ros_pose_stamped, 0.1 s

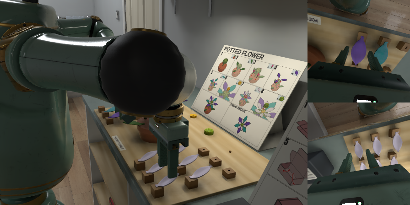R 338 -289 77, 1 0 -100, -1 100 0, 42. L 348 173 44, 1 1 -100, -1 100 1, 57. Base. Camera 97 -823 434, 34 88 -32, 93 -36 -1
right_pose: {position: {x: 0.3381, y: -0.2892, z: 0.0773}, orientation: {x: -0.006, y: 1.000, z: -0.002, w: 0.006}}
right_gripper: {position: 0.0419}
left_pose: {position: {x: 0.3484, y: 0.1728, z: 0.0437}, orientation: {x: -0.003, y: 1.000, z: 0.003, w: 0.004}}
left_gripper: {position: 0.0568}
base: {forward: 0.0000, left: 0.0000, turn_left: 0.000}

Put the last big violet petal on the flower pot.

right_pose: {position: {x: 0.3381, y: -0.2893, z: 0.0772}, orientation: {x: -0.006, y: 1.000, z: -0.001, w: 0.006}}
left_pose: {position: {x: 0.3479, y: 0.1723, z: 0.0442}, orientation: {x: -0.003, y: 1.000, z: 0.002, w: 0.005}}
left_gripper: {position: 0.0328}
base: {forward: -0.0001, left: 0.0000, turn_left: 0.000}
